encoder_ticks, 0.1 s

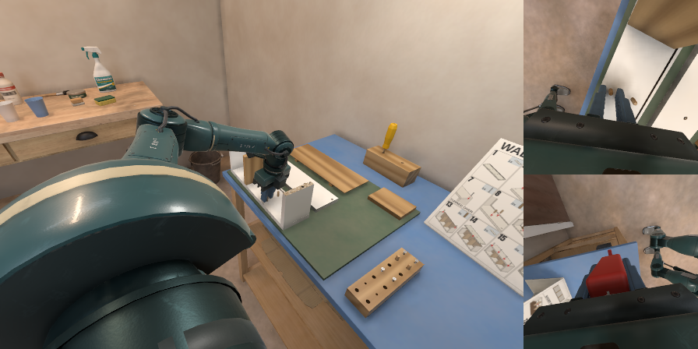R joints 81 58 -72 101 -93 101 -48, 462 -300 1013, 0 1 -100, -100 0 0, 42. L joints 69 77 -89 81 -103 74 108, 406 562 847, -5 19 -98, 98 17 -2, 18. Torso joints 412. Base. Head 58 36. Camera 76 74 1357, 43 69 -58, 84 -54 0
2965,2711,1233,3197,993,3192,1499,42,2831,2920,1035,2969,880,2889,3275,18,412,0,0,2048,2704,2454

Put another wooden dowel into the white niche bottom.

2965,2711,1234,3198,994,3193,1500,32,2833,2922,1036,2971,880,2894,3274,20,412,0,0,2048,2704,2454
